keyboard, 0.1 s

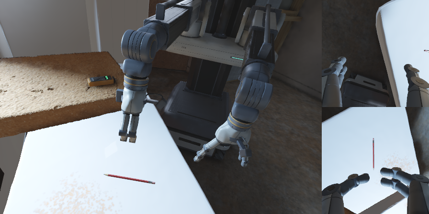R -46 368 358, -5 98 -18, -6 -18 -98, 21, tips 0 -20 129, 12 18 130, -12 18 130. L 239 437 354, 0 100 0, -100 0 -3, 126, tips 0 75 145, 12 -74 147, -12 -74 147. Camera 923, 6 58 81, 99 -11 0

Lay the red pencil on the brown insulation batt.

R> d4 s7 e1
